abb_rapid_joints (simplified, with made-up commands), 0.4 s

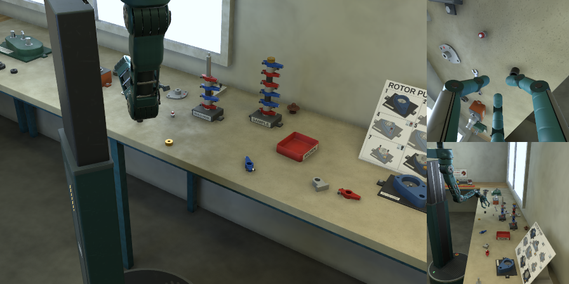R joints -85 14 87 -48 -69 -91, 210 489 108, 14 43 -89, -97 -14 -21, 36, tips 0 -27 152, 22 13 152, -22 13 152. Torso joints 772. Base. Camera -292 -1254 1037, 35 77 -53, 91 -40 2
MoveAbsJ [-85.4,14.2,86.6,-47.8,-68.7,-91.4], v10, fine, tool0;
g_MoveTo 35.6;
Set_thumb [0.0,-26.7,152.1];
Set_index [22.3,12.9,151.8];
Set_middle [-22.4,12.9,152.4];
Set_torso [772.2];
Set_base [0.0,0.0,0.0];

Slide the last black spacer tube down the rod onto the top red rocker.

MoveAbsJ [-87.4,21.1,70.5,-44.2,-66.6,-95.0], v200, fine, tool0;
g_MoveTo 37.9;
Set_thumb [0.0,-27.6,152.3];
Set_index [23.8,13.6,152.2];
Set_middle [-23.4,13.5,152.9];
